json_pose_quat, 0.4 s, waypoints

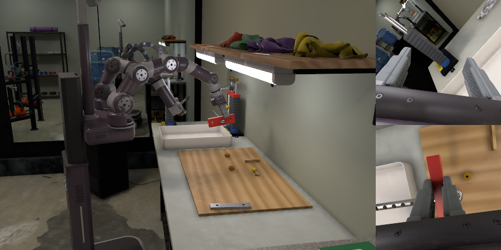R 658 -158 237, 40 -7 -91, -27 -96 -5, 18. L 520 168 235, 51 85 -14, 41 -38 -83, 84. Base. Camera -276 -1707 662, 40 88 -26, 91 -41 0
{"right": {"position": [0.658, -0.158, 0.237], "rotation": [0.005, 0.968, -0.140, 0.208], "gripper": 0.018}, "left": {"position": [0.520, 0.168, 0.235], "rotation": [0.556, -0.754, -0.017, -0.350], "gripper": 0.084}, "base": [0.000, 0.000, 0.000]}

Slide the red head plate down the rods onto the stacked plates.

{"right": {"position": [0.612, -0.040, 0.259], "rotation": [-0.015, 0.975, 0.006, 0.221], "gripper": 0.000}, "left": {"position": [0.509, 0.040, 0.221], "rotation": [0.637, -0.668, 0.155, -0.353]}}
